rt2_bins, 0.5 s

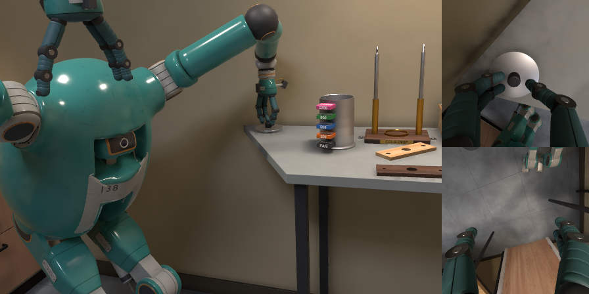R 402 -250 315, 0 0 -100, 0 100 0, 126, tips 0 -75 146, 12 74 147, -12 74 147. L 221 607 41, 0 0 -100, 86 -50 0, 34, tips 0 26 146, 12 -25 147, -12 -25 147. Base. Camera 969 -656 382, -58 76 -28, 80 59 -8

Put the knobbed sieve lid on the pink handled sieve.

0 128 128 128 128 128 128 0 128 128 128 128 128 128 128 128 128 128 128 120 128 128 128 255 128 111 122 128 141 124 128 142 124 128 128 128
